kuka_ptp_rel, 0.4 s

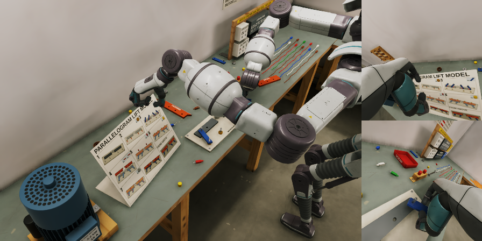R joints 120 1 -115 105 -101 103 -7, 550 111 54, 1 0 -100, 39 -92 0, 9, tips 24 37 133, 27 77 135, 9 56 78. L joints 112 88 -70 94 65 -76 45, 662 737 345, 0 0 -100, -78 -63 0, 21, tips 24 -29 133, 25 -87 135, 9 -54 92. Torso joints 422. Base. Camera -4 1363 1085, 47 -58 -67, -78 -63 0

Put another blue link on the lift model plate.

R: PTP_REL {A1 -0.63, A2 -1.05, A3 -0.66, A4 -0.95, A5 0.21, A6 0.85, A7 1.01}
R: GRIP(0.0)
L: GRIP(21.3)
